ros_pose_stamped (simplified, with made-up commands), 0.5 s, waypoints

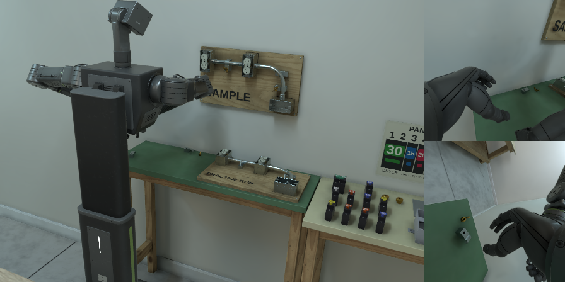R 356 192 998, 48 16 -87, -31 95 0, 34, tips 12 16 105, 20 63 105, 5 63 105, -8 34 55, -18 32 50. L 433 220 1067, 7 -71 -70, -99 3 -14, 64, tips 13 -1 104, 18 -78 105, 3 -77 105, -11 -78 102, -23 -79 90. Base. Camera -1200 -909 1717, 86 37 -36, 40 -91 3
right_pose: {position: {x: 0.3562, y: 0.1923, z: 0.9984}, orientation: {x: -0.153, y: 0.954, z: 0.042, w: 0.256}}
right_gripper: {position: 0.0342}
right_thumb: {thumb_x: 0.0124, thumb_y: 0.0159, thumb_z: 0.1045}
right_index: {index_x: 0.0200, index_y: 0.0625, index_z: 0.1055}
right_middle: {middle_x: 0.0051, middle_y: 0.0629, middle_z: 0.1052}
right_ring: {ring_x: -0.0083, ring_y: 0.0339, ring_z: 0.0554}
right_little: {little_x: -0.0181, little_y: 0.0323, little_z: 0.0497}
left_pose: {position: {x: 0.4326, y: 0.2203, z: 1.0669}, orientation: {x: 0.621, y: -0.680, z: 0.312, w: 0.231}}
left_gripper: {position: 0.0643}
left_thumb: {thumb_x: 0.0125, thumb_y: -0.0007, thumb_z: 0.1043}
left_index: {index_x: 0.0177, index_y: -0.0777, index_z: 0.1053}
left_middle: {middle_x: 0.0031, middle_y: -0.0774, middle_z: 0.1051}
left_ring: {ring_x: -0.0107, ring_y: -0.0784, ring_z: 0.1018}
left_little: {little_x: -0.0233, little_y: -0.0792, little_z: 0.0902}
base: {forward: 0.0000, left: 0.0000, turn_left: 0.000}

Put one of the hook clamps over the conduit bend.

right_pose: {position: {x: 0.3556, y: 0.1897, z: 0.9991}, orientation: {x: -0.153, y: 0.953, z: 0.042, w: 0.256}}
right_gripper: {position: 0.0344}
right_thumb: {thumb_x: 0.0125, thumb_y: 0.0157, thumb_z: 0.1045}
right_index: {index_x: 0.0200, index_y: 0.0626, index_z: 0.1055}
right_ring: {ring_x: -0.0083, ring_y: 0.0340, ring_z: 0.0549}
right_little: {little_x: -0.0181, little_y: 0.0326, little_z: 0.0490}
left_pose: {position: {x: 0.4322, y: 0.2175, z: 1.0678}, orientation: {x: 0.621, y: -0.681, z: 0.312, w: 0.230}}
left_gripper: {position: 0.0641}
left_thumb: {thumb_x: 0.0124, thumb_y: -0.0008, thumb_z: 0.1043}
left_index: {index_x: 0.0176, index_y: -0.0775, index_z: 0.1053}
left_middle: {middle_x: 0.0030, middle_y: -0.0772, middle_z: 0.1050}
left_ring: {ring_x: -0.0107, ring_y: -0.0787, ring_z: 0.1018}
left_little: {little_x: -0.0232, little_y: -0.0791, little_z: 0.0908}
base: {forward: 0.0000, left: 0.0130, turn_left: 0.000}
